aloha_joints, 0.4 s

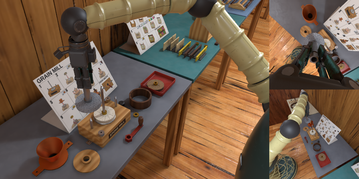R joints 132 16 62 75 -48 -89 34, 798 8 364, 0 0 -100, 25 -97 0, 21. Torso joints 557. Base. Camera 398 615 903, 25 -73 -63, -95 -33 0
[2.302, 0.281, 1.079, 1.317, -0.836, -1.549, 0.592, 0.19, 0.557, 0.000, 0.000, 0.000]

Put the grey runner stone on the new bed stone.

[2.326, 0.336, 1.076, 1.318, -0.845, -1.590, 0.551, 0.00, 0.557, 0.000, 0.000, 0.000]
